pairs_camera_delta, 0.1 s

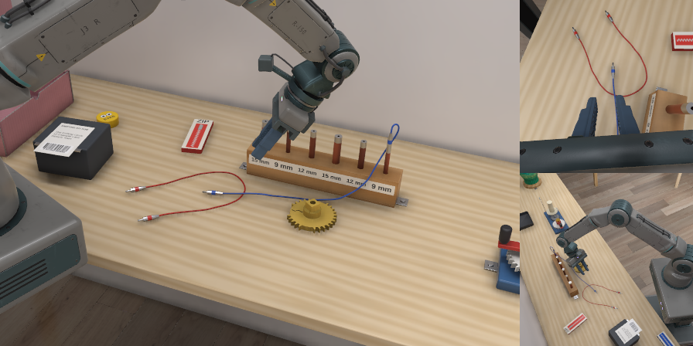R -1 -47 1195, -57 68 47, 3 -55 83, 24. Base. Camera 756, 2 -83 -56

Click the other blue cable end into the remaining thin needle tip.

position x=-20 y=+22 z=+18 rotation rx=+1.1 ry=+3.1 rz=+10.6
